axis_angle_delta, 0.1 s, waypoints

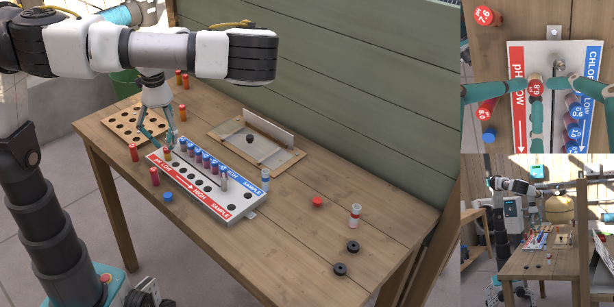R 262 -288 80, 1 -1 -100, 50 -86 2, 27, tips 0 -20 199, 17 10 199, -17 10 199. Base. Camera -569 -773 814, 73 25 -64, 30 -95 -4

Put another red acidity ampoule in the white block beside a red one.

position: 8.6 2.7 4.0; rotation: -0.11 -0.21 -0.97 6.8; gripper: 3.4; thumb: 0.0 -0.3 0.0; index: 0.4 0.2 0.0; middle: -0.4 0.2 0.0
base: 0.0 0.0 0.0
